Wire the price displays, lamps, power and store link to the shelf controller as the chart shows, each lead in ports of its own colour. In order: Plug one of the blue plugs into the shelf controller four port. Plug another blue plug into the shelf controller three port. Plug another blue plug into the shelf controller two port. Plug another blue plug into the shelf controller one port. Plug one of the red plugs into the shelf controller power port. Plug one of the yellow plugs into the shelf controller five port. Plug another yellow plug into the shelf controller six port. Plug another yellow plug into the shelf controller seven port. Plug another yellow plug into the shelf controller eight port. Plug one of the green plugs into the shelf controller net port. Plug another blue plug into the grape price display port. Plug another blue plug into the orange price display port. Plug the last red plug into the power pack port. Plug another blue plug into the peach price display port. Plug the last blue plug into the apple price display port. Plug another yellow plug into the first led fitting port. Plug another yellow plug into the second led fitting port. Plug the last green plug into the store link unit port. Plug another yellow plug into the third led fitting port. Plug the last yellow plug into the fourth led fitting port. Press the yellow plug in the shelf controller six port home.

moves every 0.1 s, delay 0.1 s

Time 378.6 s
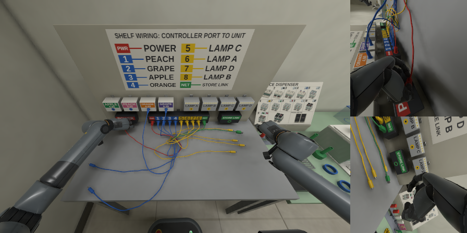C544 R614620341552581528475483595015t517524608i526569609m506543574r487540566e622578219 L418642375481562576402492483007t517470607i525438609m506456574r487459567e395603249

Li499505500
Lt501497499i500503498
Lt502488496i500509494m500500498r500500498
Lt503481492i499514490m500500497r500500497
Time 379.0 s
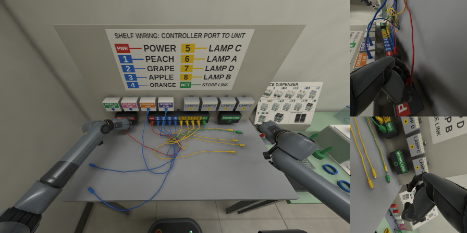C544 R614620341552581528475483595015t517524608i526569609m506543574r487540566e622578219 L418642375481562576402492483005t517471607i525443609m506456574r487459567e394603249

Lt502484493m500500497r500500497
L500499500499499500500t503482492i499516490m500500497r500500497
L500499502i499517489m500500497r500500497
L500499505t503482491m500500497r500500497
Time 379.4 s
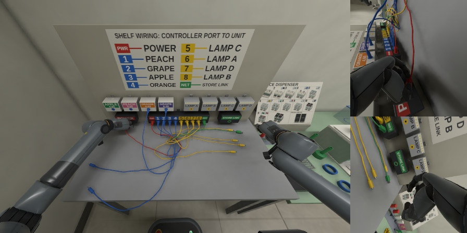C544 R614620341552581528475483595015t517524608i526569609m506543574r487540566e622578219 L418642375481562576402492482003t517469607i525442609m506456571r487459563e395603249

L499500508500499501500t503480490i498519487m500500497r500500497
L498500510m500500497
L498499510t504480490m500500497r500499497
L498499508m500500497
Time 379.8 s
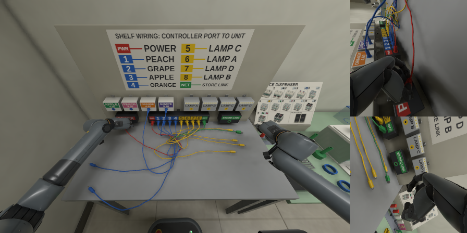C544 R614620341552581528475483595015t517524608i526569609m506543574r487540566e622578220 L418642377480563575402491481003t516468607i525442609m506456567r487459559e395603252

hold
Lm500499498r500499499
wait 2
L499499504
L500499500
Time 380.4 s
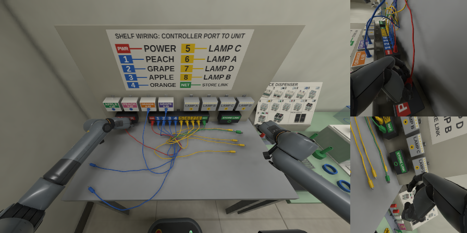C544 R614620341552581528475483595015t517524608i526569609m506543574r487540566e622578220 L418642377480563575402491481003t516468607i525442609m506455563r486458557e395603252

L500500498
L500500498
L500500498
L500500498
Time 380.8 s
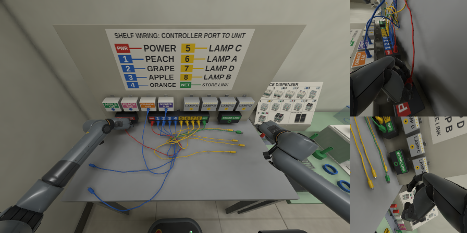C544 R614620341552581528475483595015t517524608i526569609m506543574r487540566e622578219 L418642376480562576402491481003t516468608i525443609m506455563r486458557e395603250

L499500498
R499499500
hold
hold
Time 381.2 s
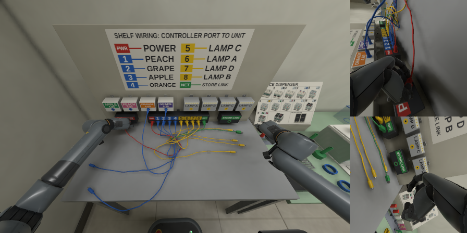C544 R613620341552581528475483595015t517524608i526569609m506543574r487540566e622578219 L418642376480562576402491481003t516468608i525443610m506455563r486458557e395603250

hold
L500500499t502490495i499511493
R500500499 Lt501500500i500501500
Lt500501500i500499500
Lt500502500i500498500
